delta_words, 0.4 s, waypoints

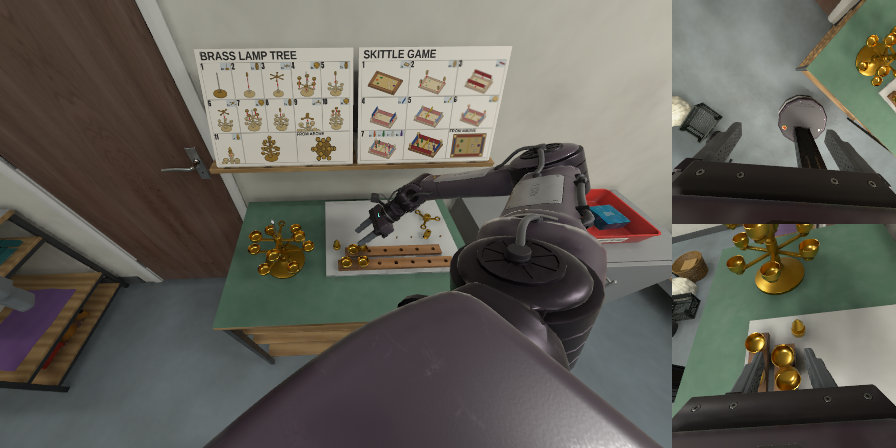R 88 648 484, -68 72 -15, -9 12 99, 52. L -407 250 60, 0 100 0, 78 0 62, 110. Base. Head -39 50. Camera 753, 0 77 64, 100 0 0

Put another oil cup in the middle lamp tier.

R right 22 down 9 near 1 tipaway 3 ccw 17 tipleft 6 L right 0 B500500500
